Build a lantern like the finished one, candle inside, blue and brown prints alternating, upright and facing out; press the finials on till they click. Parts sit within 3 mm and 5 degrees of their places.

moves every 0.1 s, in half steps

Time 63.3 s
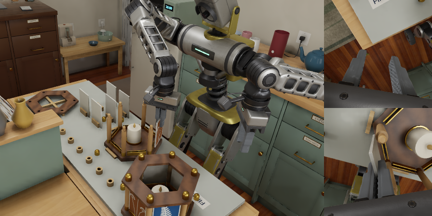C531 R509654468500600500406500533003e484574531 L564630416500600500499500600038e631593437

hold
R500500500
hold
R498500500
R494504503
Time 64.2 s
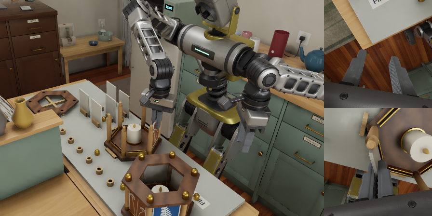C531 R506656469500600500406500533003e482575532 L564630416500600500499500600038e631593438

R496506502
R500510502
R500514500
R500514500
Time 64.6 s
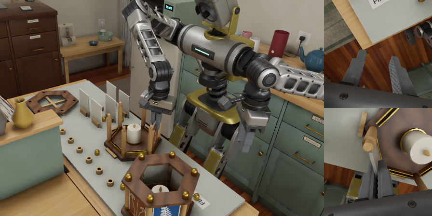C531 R506658469500600500406500533003e482576531 L564630416500600500499500600038e631593438

R500512500
R500508500
hold
hold
R500500500500502500529
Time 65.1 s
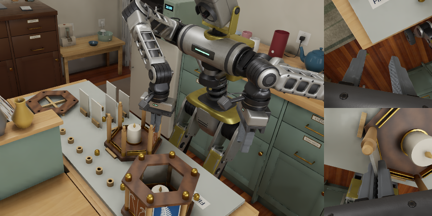C531 R505660469500600500406500533003e482577531 L564630416500600500499500600038e631593437

hold
R500500500500500500500
hold
hold
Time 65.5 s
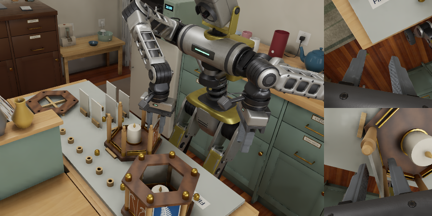C531 R505660469500600500406500533032e482577531 L564630416500600500499500600038e631593437

hold
hold
hold
hold
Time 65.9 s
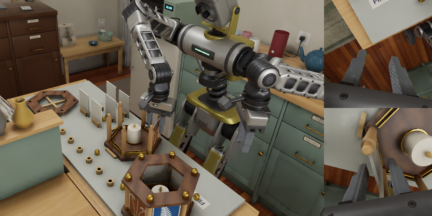C531 R506660469500600500406500533032e482577531 L564630416500600500499500600038e631593437

R500470502500490500500
R499440506500478500500
R492418517500468500500
R483416530500460500500e482460544
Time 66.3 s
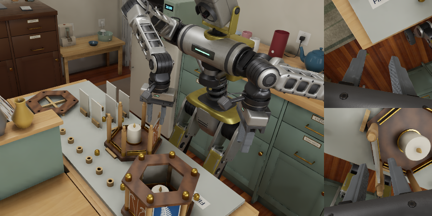C531 R505649471500600500402500520032e480572535 L564630416499600500499500600038e631593437

R467436551500454500500e466464562
R453464571500454500500e451478575
R444492582500458500500e444492582
R444508586502462500500
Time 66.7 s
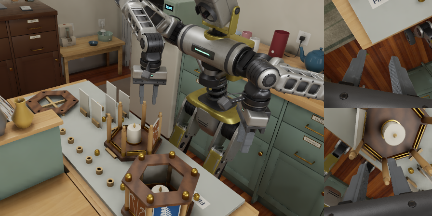C531 R496640484500600499401499487032e471567550 L564630417500600500499500600038e631593438

R444516586502464500500
R444518586502466500500
R444520586502466500500
R446520586500464500500e465520592
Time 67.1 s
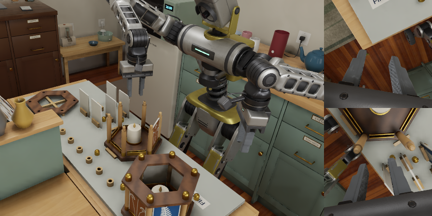C531 R484644502500600500408500462032e460570568 L564630416499600500499500600038e631593438

R450526587500462500500e471524593
R456532587502464500500e477528589
R467534576502470500500
R480530558500476500500
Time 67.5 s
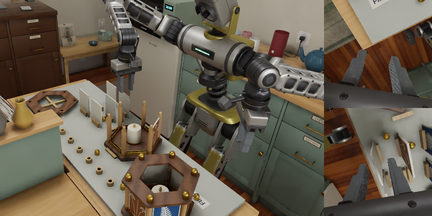C531 R474650520500600500420500440032e455576587 L564630417499600500499500600038e631593438

R491520531500486500500
R497508510
hold
hold
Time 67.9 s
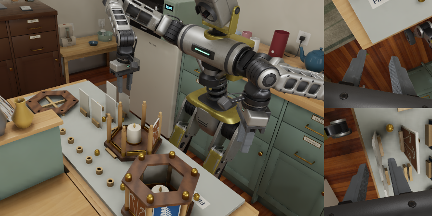C531 R473652524500600499424500435032e454578592 L564630416500600500499500600038e631593438

R500528500
R498554500
R498556500
R500540500
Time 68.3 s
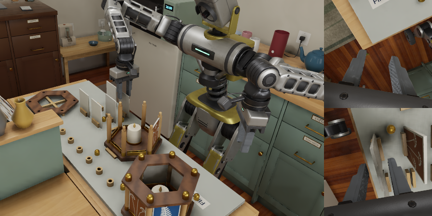C531 R473661524500600500424500435032e453582590 L564630416500600500499500600038e631593437

R502522500
hold
hold
R498498500500500502468
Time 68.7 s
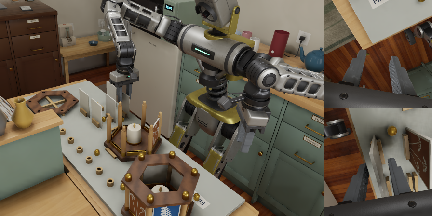C531 R473664524500600500424500435032e452583589 L564630416500600500499500600038e631593437

hold
R500500500
hold
hold
hold
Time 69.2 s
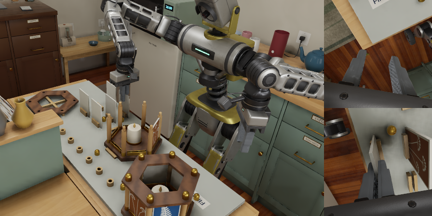C531 R473663524500600500424499435003e452583589 L564630417500600500499500600038e631593437

R500476500e507484505
R506452497e511474507
R528446483e513468485
R557456466e514468454
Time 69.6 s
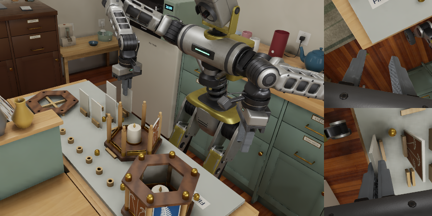C531 R477655522499600500424499435003e454578588 L564630417500600500499500600038e631593437

R578468452e517466428
R587478447e522470415
R587486441500502498500e527474407
R582492436e533482404
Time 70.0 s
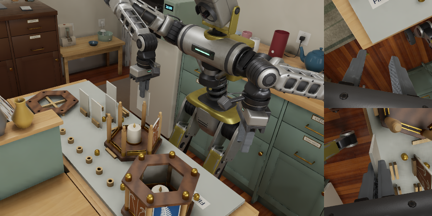C531 R495650511500600500424500435003e459572571 L564630417500600500499500600038e631593437

R567504423e535496402
R550514413e535510404
R528520417e530518419
R511522433
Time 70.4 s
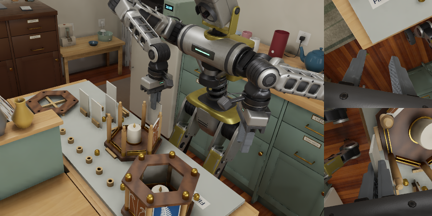C531 R505653493500600501424500435003e466573551 L564630416500600500499500600038e631593437

R502514462
hold
hold
R498500502
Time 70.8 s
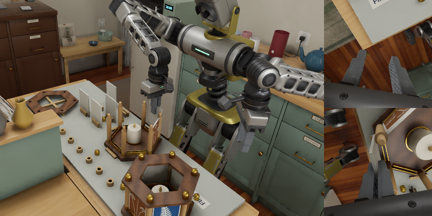C531 R505654490500600500424500435003e468574547 L564630417500600500499500600038e631593437

hold
hold
R493504495500498500500
R487506491
R485506489500498500500
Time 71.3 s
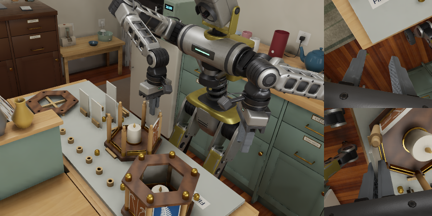C531 R503655489500600500424500435003e467575547 L564630416500600500499500600038e631593438

R487504491
R493504495
R498506498
R500510498
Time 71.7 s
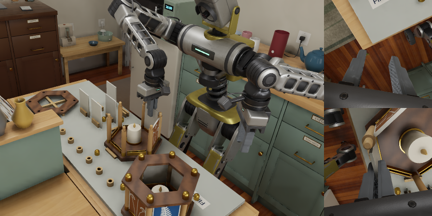C531 R502656488500600500425500434003e467576547 L564630417500600500499500600038e631593438

R500514500
R500520500
R500514500
R500508500
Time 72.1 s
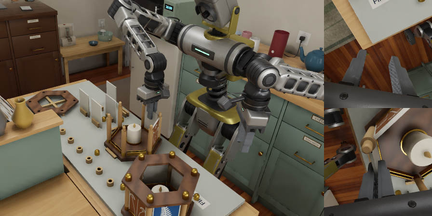C531 R502659488500600500425500434003e467578546 L564630417500600500499500600038e631593437

hold
hold
hold
R500500500500500500529
hold
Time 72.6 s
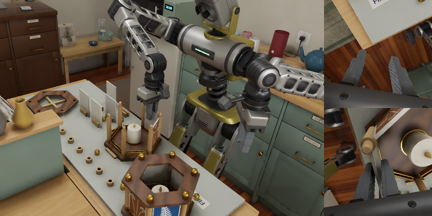C531 R502659488500600500425500434027e467578546 L564630416500600500499500600038e631593437

hold
hold
hold
hold
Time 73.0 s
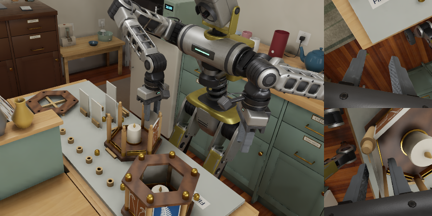C531 R502659488500600500425500434032e467578546 L564630416500600500499500600038e631593437

R495470509
R488438517
R476414526
R465414536
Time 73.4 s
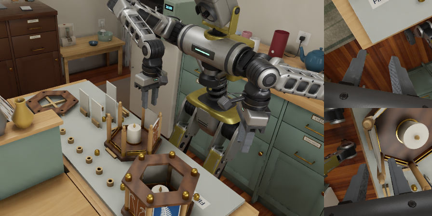C531 R498646492500600499425500434032e465573552 L564630416499600500499500600038e631593437

R442440544e479478570
R421478550e471496575
R409512551
R406534547
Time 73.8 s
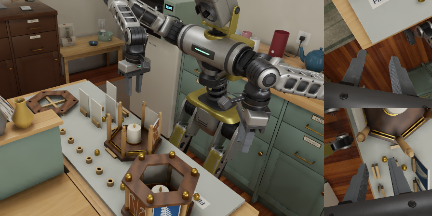C531 R481643503500600500425500434032e459572568 L564630417499600500499500600038e631593438

R408544545
R410544545
R422536544500502502500
R439526538
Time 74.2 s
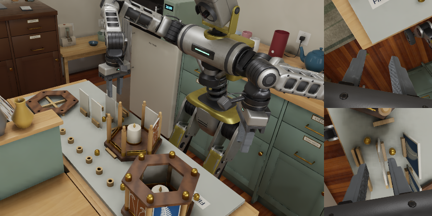C531 R463651512500600500424500435032e454580581 L564630417500600500499500600038e631593438

R468514521e498506522
R489504507502500500500
L500500500
hold
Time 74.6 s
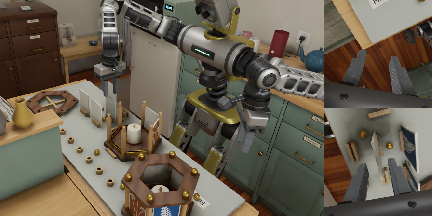C531 R461652514500600500424500435032e453581583 L564630417500600500499500600038e631593438

hold
hold
R500530500
R500556500
